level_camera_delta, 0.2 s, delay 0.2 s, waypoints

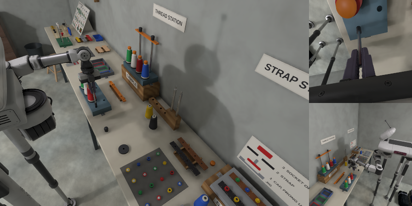R -317 660 814, 9 99 -14, 84 0 54, 7. Base. Camera 830, 5 67 74, 100 -8 0

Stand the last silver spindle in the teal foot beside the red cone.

R500506500500500501493
